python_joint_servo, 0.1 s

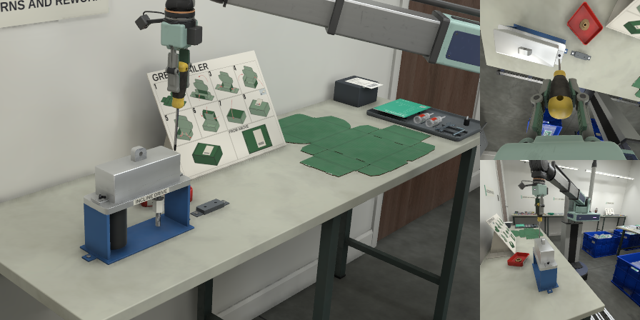R joints 48 101 198 198 0 -100 -156, 614 -625 1122, 0 0 -100, -95 -31 0, 31. Torso joints 704. Camera 1678 520 1581, -69 -62 -38, -68 73 5
arm.servo_j([0.836, 1.754, 0.198, 0.198, -0.001, -1.754, -2.724])
arm.gripper.move(0.031)
torso.move(0.704)

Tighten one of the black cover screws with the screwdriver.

arm.servo_j([0.838, 1.731, 0.197, 0.197, -0.001, -1.731, -2.821])
arm.gripper.move(0.027)
